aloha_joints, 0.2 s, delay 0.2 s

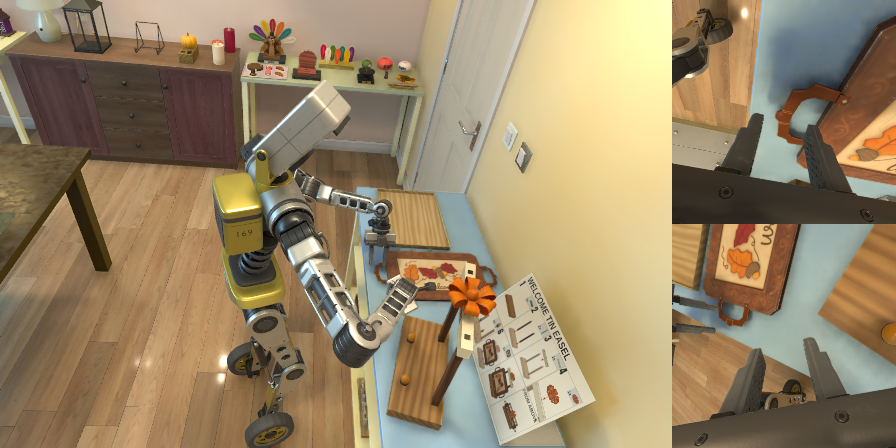R joints 25 86 -48 124 -96 38 28, 380 -263 156, 37 46 -81, 18 -89 -42, 38. L joints 40 10 -50 75 -121 85 114, 438 -14 48, -14 -41 -90, 95 -32 0, 40. Torso joints 468. Base. Camera -243 -985 1233, 34 67 -66, 92 -37 10
[0.696, 0.182, -0.874, 1.306, -2.106, 1.481, 1.997, 0.36, 0.429, 1.495, -0.840, 2.168, -1.676, 0.661, 0.486, 0.35, 0.468, 0.000, 0.000, 0.000]

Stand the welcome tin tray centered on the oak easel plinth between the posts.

[0.671, 0.139, -0.904, 1.222, -2.135, 1.406, 1.964, 0.36, 0.429, 1.495, -0.840, 2.168, -1.676, 0.661, 0.486, 0.35, 0.468, 0.000, 0.000, 0.000]
